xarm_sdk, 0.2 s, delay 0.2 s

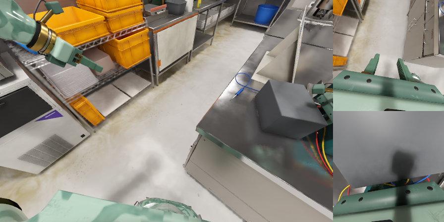R 497 -477 48, -1 1 -100, 99 -13 -1, 26. L 513 326 196, 52 -30 -80, -50 -87 0, 50. Base. Camera 178 12 427, 60 10 -79, 16 -99 0
right.set_servo_cartesian([497.1, -477.5, 47.7, -179.6, -0.6, 82.3])
right.set_gripper_position(198)
left.set_servo_cartesian([513.0, 325.9, 196.2, 179.9, -36.7, -30.0])
left.set_gripper_position(384)
base.move(0.0, 0.0, 0.0)

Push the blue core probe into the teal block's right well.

right.set_servo_cartesian([499.0, -473.3, 91.0, -179.9, -1.7, 82.3])
left.set_servo_cartesian([512.8, 325.7, 196.3, 179.9, -36.7, -30.1])
base.move(0.0, 0.1, 0.0)
